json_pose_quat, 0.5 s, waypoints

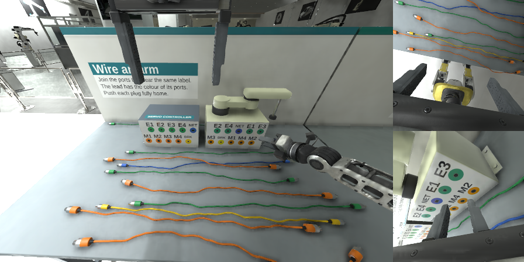R 580 -275 120, 83 40 -40, -2 -69 -72, 33. L 339 45 449, 0 0 -100, 0 -100 0, 110. Base. Head 3 36. Camera 127 4 499, 81 4 -59, 5 -100 0
{"right": {"position": [0.580, -0.275, 0.120], "rotation": [0.342, -0.815, 0.189, -0.428], "gripper": 0.033}, "left": {"position": [0.339, 0.045, 0.449], "rotation": [0.001, 1.000, 0.001, 0.000], "gripper": 0.110}, "base": [0.000, 0.000, 0.000], "head": [0.048, 0.631]}

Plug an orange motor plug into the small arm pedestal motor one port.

{"right": {"position": [0.556, -0.293, 0.105], "rotation": [0.253, -0.861, 0.268, -0.351]}}
